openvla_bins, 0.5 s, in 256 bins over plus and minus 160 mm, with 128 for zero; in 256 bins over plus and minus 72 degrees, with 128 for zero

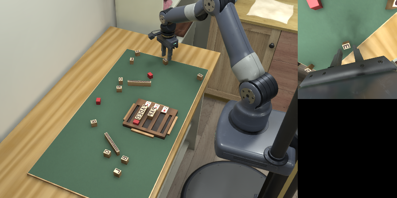R 89 -218 1687, 0 71 70, -59 -56 57, 35. Base. Camera 1079, 1 -72 -70

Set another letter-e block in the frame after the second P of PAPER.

126 140 136 128 127 127 80 128 128 128
